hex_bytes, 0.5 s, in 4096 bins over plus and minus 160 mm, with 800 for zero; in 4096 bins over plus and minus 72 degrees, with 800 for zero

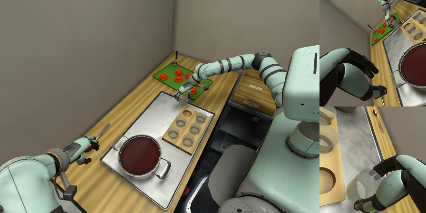R 129 671 640, 0 100 1, -98 0 -18, 54, tips 12 5 105, 18 72 105, 3 72 105. L -225 464 203, 2 98 18, -31 18 -94, 27, tips 12 -19 105, 17 -58 105, 4 -59 105. Base. Camera 772, -1 76 65, 100 2 0

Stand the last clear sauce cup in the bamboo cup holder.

B0D74588D7FD7FA86883A800800800800800800800800800800800800800800800ACC800800800800800800800800800800800800
